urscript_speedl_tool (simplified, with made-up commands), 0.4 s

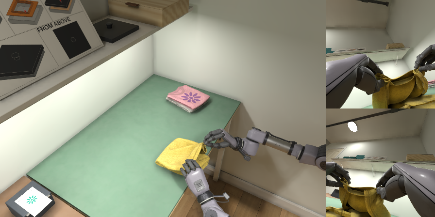R 208 851 836, -95 25 -20, -29 -94 18, 0, tips 16 48 121, 21 58 126, 5 57 125, -11 51 122, -29 52 109. L 122 856 721, -30 27 91, 29 94 -18, 0, tips 14 -45 122, 21 -59 126, 5 -60 126, -11 -52 122, -29 -53 109. Base. Camera 938, 0 61 79, 100 -1 0

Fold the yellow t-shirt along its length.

right: speedl(in_tool([-0.005, -0.080, 0.004, -0.16, -0.05, -0.12]), a=5)
right: rq_move(255)
right: set_thumb([0.000, 0.000, 0.000])
right: set_index([0.000, 0.000, 0.000])
right: set_middle([0.000, 0.000, 0.000])
right: set_ring([0.000, 0.000, 0.000])
right: set_little([0.000, 0.000, 0.000])
left: speedl(in_tool([0.000, 0.067, 0.001, 0.17, -0.07, 0.11]), a=5)
left: rq_move(255)
left: set_thumb([0.000, 0.000, 0.000])
left: set_index([0.000, 0.000, 0.000])
left: set_middle([0.000, 0.000, 0.000])
left: set_ring([0.000, 0.000, 0.000])
left: set_little([0.000, 0.000, 0.000])
set_base([0.000, 0.000, 0.000])
